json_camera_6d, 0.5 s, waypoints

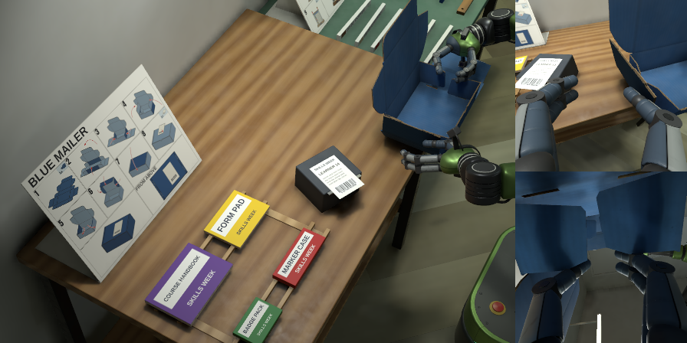R 512 -265 1999, -47 74 -48, 87 32 -37, 35, tips 0 -24 145, 12 28 146, -12 28 146. L 380 -49 1772, -65 -20 73, 73 -41 54, 66, tips 0 42 146, 12 -41 147, -12 -41 147. Base. Camera 1444, 0 -65 -76
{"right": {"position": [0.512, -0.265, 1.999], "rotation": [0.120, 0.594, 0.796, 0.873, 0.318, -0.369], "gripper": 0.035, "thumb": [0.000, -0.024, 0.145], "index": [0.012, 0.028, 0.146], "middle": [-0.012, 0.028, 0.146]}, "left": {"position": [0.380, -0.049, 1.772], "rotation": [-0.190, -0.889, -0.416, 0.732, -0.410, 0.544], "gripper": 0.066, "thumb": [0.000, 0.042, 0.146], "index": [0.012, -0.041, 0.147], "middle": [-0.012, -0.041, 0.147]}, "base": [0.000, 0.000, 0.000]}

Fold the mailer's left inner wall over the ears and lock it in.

{"right": {"position": [0.512, -0.262, 2.002], "rotation": [0.132, 0.599, 0.790, 0.872, 0.309, -0.380], "gripper": 0.016, "thumb": [0.000, -0.013, 0.143], "index": [0.012, 0.014, 0.145], "middle": [-0.012, 0.015, 0.145]}, "left": {"position": [0.380, -0.049, 1.773], "rotation": [-0.189, -0.889, -0.416, 0.732, -0.410, 0.544], "gripper": 0.066, "thumb": [0.000, 0.042, 0.146], "index": [0.012, -0.041, 0.147], "middle": [-0.012, -0.041, 0.147]}, "base": [0.000, 0.000, 0.000]}
